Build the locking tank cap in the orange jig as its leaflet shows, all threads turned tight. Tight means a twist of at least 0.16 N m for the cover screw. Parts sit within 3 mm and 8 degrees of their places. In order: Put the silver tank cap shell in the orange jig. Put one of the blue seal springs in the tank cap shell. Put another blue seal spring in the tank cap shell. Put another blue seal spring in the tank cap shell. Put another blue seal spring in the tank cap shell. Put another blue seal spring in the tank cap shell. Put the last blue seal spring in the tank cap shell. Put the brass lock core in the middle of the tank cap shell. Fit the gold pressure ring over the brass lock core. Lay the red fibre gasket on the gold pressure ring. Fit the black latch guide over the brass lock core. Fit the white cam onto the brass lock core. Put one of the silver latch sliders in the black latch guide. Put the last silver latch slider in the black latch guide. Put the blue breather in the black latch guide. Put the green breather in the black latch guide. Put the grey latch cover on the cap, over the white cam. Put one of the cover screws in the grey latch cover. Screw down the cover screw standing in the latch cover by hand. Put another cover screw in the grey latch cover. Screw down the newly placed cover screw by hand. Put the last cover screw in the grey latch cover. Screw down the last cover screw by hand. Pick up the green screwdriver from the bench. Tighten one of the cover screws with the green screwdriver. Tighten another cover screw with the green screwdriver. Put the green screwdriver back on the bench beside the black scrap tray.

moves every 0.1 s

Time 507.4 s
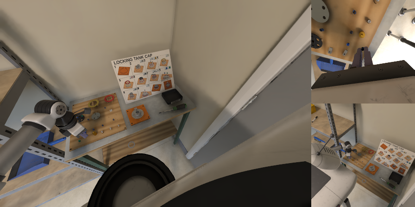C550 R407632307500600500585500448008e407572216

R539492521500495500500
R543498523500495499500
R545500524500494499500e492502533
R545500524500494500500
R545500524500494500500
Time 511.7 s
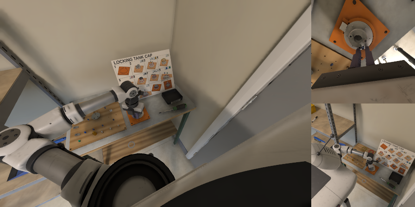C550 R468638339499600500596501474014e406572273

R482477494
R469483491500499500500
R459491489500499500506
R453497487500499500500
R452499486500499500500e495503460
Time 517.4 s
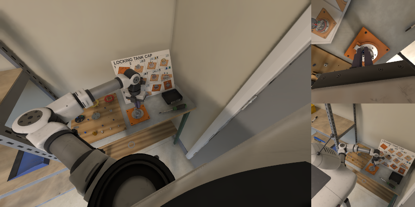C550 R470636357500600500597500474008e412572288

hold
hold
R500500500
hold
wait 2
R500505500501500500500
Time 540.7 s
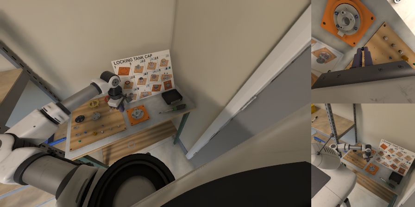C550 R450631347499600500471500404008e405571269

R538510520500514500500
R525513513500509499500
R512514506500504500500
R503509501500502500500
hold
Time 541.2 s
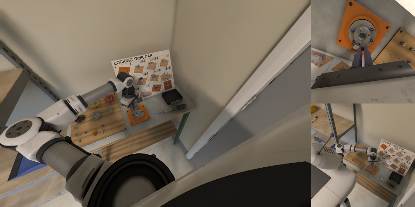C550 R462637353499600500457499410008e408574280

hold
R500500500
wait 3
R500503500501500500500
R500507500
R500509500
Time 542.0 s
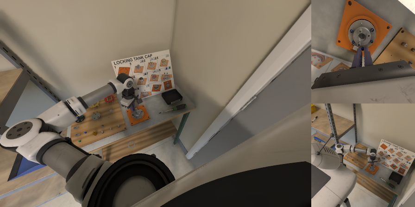C550 R462639353499600500457500410008e408574280

R500510501
R500509501
R500507500
R500504500
hold
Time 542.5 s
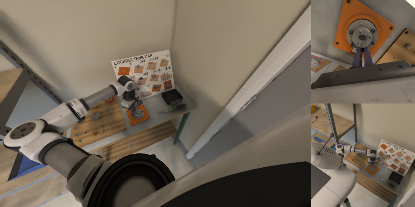C550 R462642353500600501457500410008e408576280

hold
R500501500500500500510
R500501500500500500506
hold
hold
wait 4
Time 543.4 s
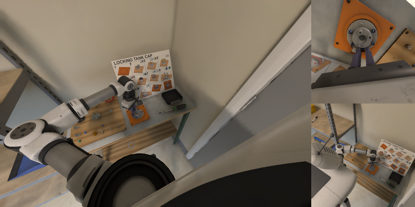C550 R462642353500600501457500410014e408576280

R500493500e498501498
R499485499
R493479495
R486477491
R475483484500499500500
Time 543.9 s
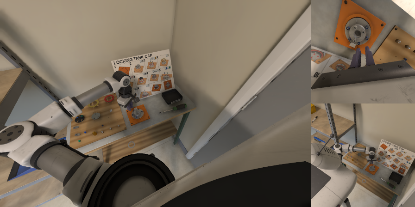C550 R458633350499600501457500410014e407573277

R467491478500498500506
R461496475
R459498474499499500500
R459500473499498500500
R459501473
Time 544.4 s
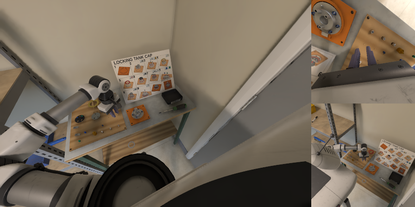C550 R437631336500600500460500408020e402571255

R460502474500499500500
R461504475500499500500
R467510479499499500500
R475517484499499500500
R487518491e500513489
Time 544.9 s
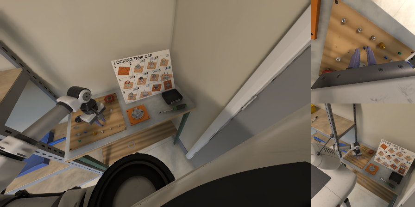C550 R420636325500600500461500408020e402573238

R496514497e500511496
R500508500
R500503500
hold
hold
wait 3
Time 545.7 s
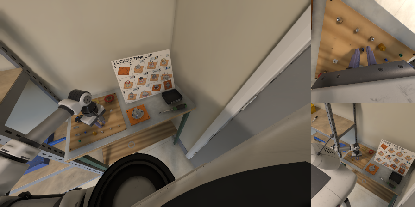C550 R419639325500600500461500408020e402576237

R500505501
R500510502
R500511502
R500509501
R500506500
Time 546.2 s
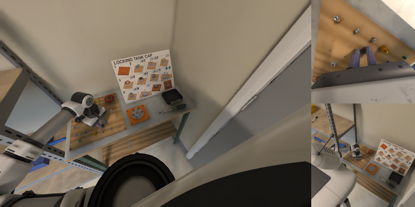C550 R419644326500600500461500408020e402578237

hold
hold
R500499500500500500480
hold
R500500500
hold
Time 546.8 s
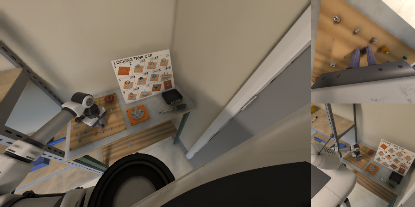C550 R419644326500600500461500408020e402578237

hold
hold
hold
hold
R500493500
R500484501
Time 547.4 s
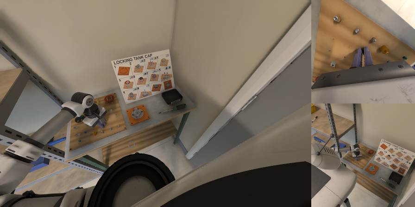C550 R419643326500600500461500408008e402578237

R502476501
R507472502
R519476505
R532484509500501500500
R542492512
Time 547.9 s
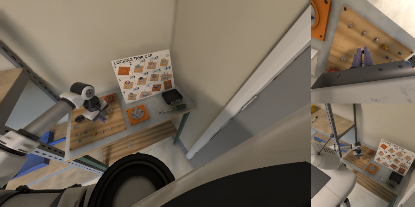C550 R427631328500600500461500408008e402571241

R547497514500501500500
R548500514500502500500
R548501514e503502537
R548500514500501499500e505502539
R549500515500501499500e507500541
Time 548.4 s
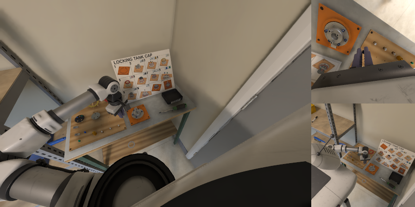C550 R453630335499600499459499409008e403570260

R548500514e510500543
R547502513500501500500
R541506512500502500500
R534511510
R520513506
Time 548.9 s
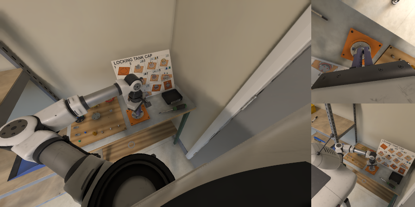C550 R475633342499600499457499410008e409571281

R507513502
R500508500
hold
hold
hold
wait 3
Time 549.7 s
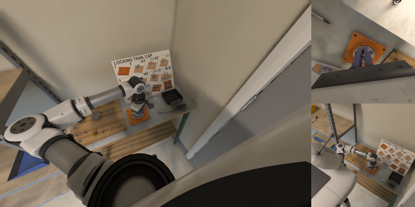C550 R477636342500600499457499410008e410573283

R500503500501500499500
R499506500502500499500
R499509500
R500510500
R501509500
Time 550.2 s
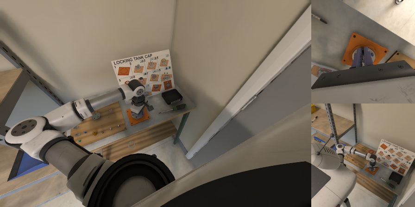C550 R477640342501600501457501410008e409575282

R500507500
R500505500
hold
R500501500
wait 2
R500501500500500500510
R500501500500500500506
hold
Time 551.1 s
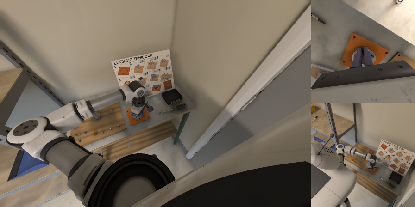C550 R477642342500600501457501410013e409576282

hold
hold
hold
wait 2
R500491500
R499481500
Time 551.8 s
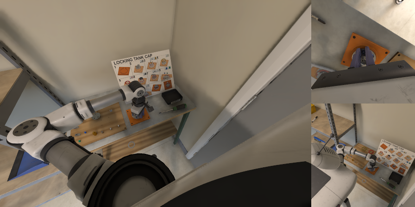C550 R477641342500600501457501410014e409575282

R497474498
R492472495
R477480490500501500500
R462491484500502500506e488500462
R453498479499503500500
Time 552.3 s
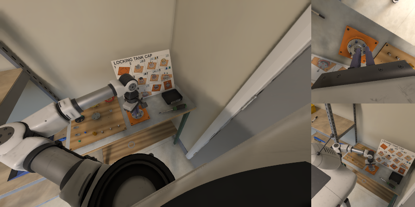C550 R468629338500600501456501410014e405570271

R450500478499503500500
R450501477500503500500
R450502477500503500500
R449502477499502501500
R449502478499502501500
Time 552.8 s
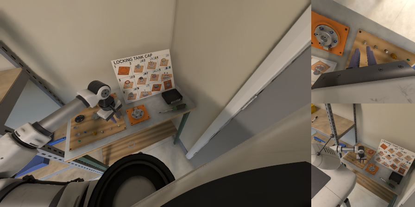C550 R441630326500600501451501413020e402571244

R449502478499503501500
R450502478500503500500
R453504479500502500500
R458506481499502501500
R471508487499502501500
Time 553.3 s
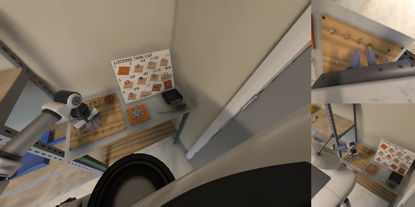C550 R415631315500600500447500415020e404572225

R484509493
R494506498
hold
hold
hold
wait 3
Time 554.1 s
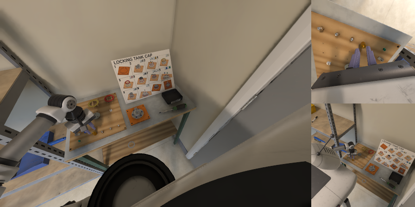C550 R411634313500600500446500416020e405573223

R500505500
R500511500e499510499
R500513500
R500511500
hold
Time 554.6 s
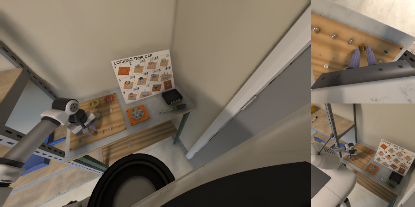C550 R411639313500600500446500416020e404577223

hold
R500500500500500500480
hold
hold
hold
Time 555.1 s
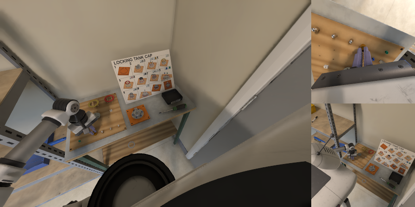C550 R411639313500600500446500416006e404577223

hold
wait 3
R500492500
R501483500
R503474501500501500500
R507471505500502500500
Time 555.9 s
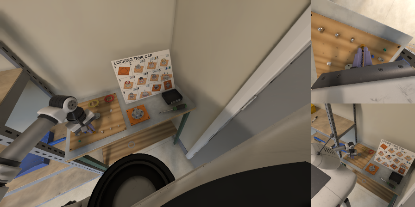C550 R412633314500600500446500416006e404574223

R519476512500506500500
R532485520500509500500
R541493524500511500500
R544498526500513500500
R545499527500513500500
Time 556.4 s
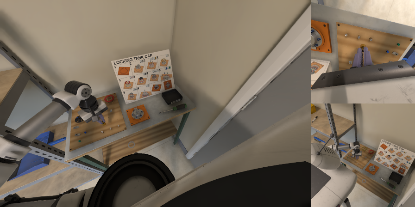C550 R429626324499600500432499426006e402569237

R546500528500513499500
R546500528500513499500
R545500527500513500500
R545500527501513500500
R545500527501513500500e509503547
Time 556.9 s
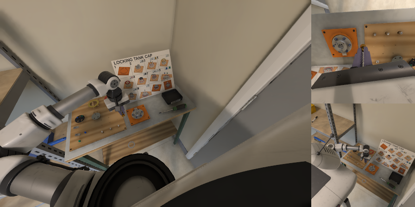C550 R453626338499600500417499445006e404568263

R542501525500512500500
R536503522500510499500
R524506515500507499500
R513508508501504500500
R505506503
